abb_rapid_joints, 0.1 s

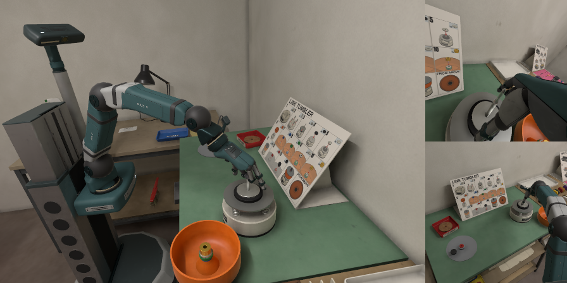R joints 30 22 82 36 29, 636 -303 158, 25 19 -95, 61 -80 0, 67, tips 15 -9 124, 15 103 125, 6 44 71. Torso joints 413. Camera 519 -873 575, 3 90 -44, 99 -7 -8
MoveAbsJ [30.3,21.9,81.6,35.9,28.5], vmax, fine, tool0;
g_MoveTo 67.1;
Set_thumb [15.2,-8.6,124.1];
Set_index [15.2,102.5,124.6];
Set_middle [6.2,44.3,71.1];
Set_torso [412.7];

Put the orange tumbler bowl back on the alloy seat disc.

MoveAbsJ [30.3,21.4,76.1,41.8,28.5], vmax, fine, tool0;
g_MoveTo 71.8;
Set_thumb [15.3,-12.1,123.2];
Set_index [15.3,105.6,124.2];
Set_middle [6.2,43.5,74.2];
